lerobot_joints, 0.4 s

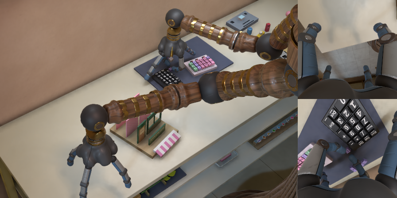R joints 48 21 -45 80 14 -94 25, 644 -391 27, 0 0 -100, 88 -47 0, 18, tips 0 -19 163, 146 0 157, 0 19 163, -144 0 160. L joints -42 45 87 98 -45 -98 39, 630 358 157, 0 0 -100, 0 -100 0, 195, tips 0 110 179, 110 0 179, 0 -110 179, -110 0 179. Torso joints 531. Base. Camera 151 1156 1469, 25 -65 -72, -92 -39 3
{"right_j1.pos": 47.6, "right_j2.pos": 20.7, "right_j3.pos": -45.3, "right_j4.pos": 79.7, "right_j5.pos": 14.4, "right_j6.pos": -94.4, "right_j7.pos": 25.2, "right_grip.pos": 9, "right_thumb_x.pos": 0.0, "right_thumb_y.pos": -18.8, "right_thumb_z.pos": 162.9, "right_index_x.pos": 145.8, "right_index_y.pos": 0.2, "right_index_z.pos": 157.4, "right_middle_x.pos": 0.2, "right_middle_y.pos": 18.9, "right_middle_z.pos": 162.8, "right_ring_x.pos": -143.7, "right_ring_y.pos": -0.1, "right_ring_z.pos": 159.7, "left_j1.pos": -42.5, "left_j2.pos": 45.0, "left_j3.pos": 86.8, "left_j4.pos": 98.0, "left_j5.pos": -45.4, "left_j6.pos": -97.7, "left_j7.pos": 39.1, "left_grip.pos": 100, "left_thumb_x.pos": 0.0, "left_thumb_y.pos": 109.7, "left_thumb_z.pos": 178.9, "left_index_x.pos": 109.8, "left_index_y.pos": 0.0, "left_index_z.pos": 178.8, "left_middle_x.pos": 0.0, "left_middle_y.pos": -109.8, "left_middle_z.pos": 178.8, "left_ring_x.pos": -109.8, "left_ring_y.pos": 0.0, "left_ring_z.pos": 178.8, "t1.pos": 531.0, "forward.pos": 0.0, "left.pos": 0.0, "turn_left.pos": 0.0}

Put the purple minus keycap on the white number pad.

{"right_j1.pos": 47.3, "right_j2.pos": 20.5, "right_j3.pos": -45.2, "right_j4.pos": 78.4, "right_j5.pos": 14.3, "right_j6.pos": -92.9, "right_j7.pos": 25.0, "right_grip.pos": 5, "right_thumb_x.pos": 0.0, "right_thumb_y.pos": -13.8, "right_thumb_z.pos": 162.9, "right_index_x.pos": 145.3, "right_index_y.pos": -0.1, "right_index_z.pos": 157.9, "right_middle_x.pos": 0.2, "right_middle_y.pos": 13.9, "right_middle_z.pos": 162.8, "right_ring_x.pos": -145.7, "right_ring_y.pos": -0.1, "right_ring_z.pos": 157.7, "left_j1.pos": -42.5, "left_j2.pos": 45.0, "left_j3.pos": 86.8, "left_j4.pos": 98.0, "left_j5.pos": -45.4, "left_j6.pos": -97.7, "left_j7.pos": 39.1, "left_grip.pos": 100, "left_thumb_x.pos": 0.0, "left_thumb_y.pos": 109.7, "left_thumb_z.pos": 178.9, "left_index_x.pos": 109.8, "left_index_y.pos": 0.0, "left_index_z.pos": 178.8, "left_middle_x.pos": 0.0, "left_middle_y.pos": -109.8, "left_middle_z.pos": 178.8, "left_ring_x.pos": -109.8, "left_ring_y.pos": 0.0, "left_ring_z.pos": 178.8, "t1.pos": 531.0, "forward.pos": -0.1, "left.pos": 0.0, "turn_left.pos": 0.0}
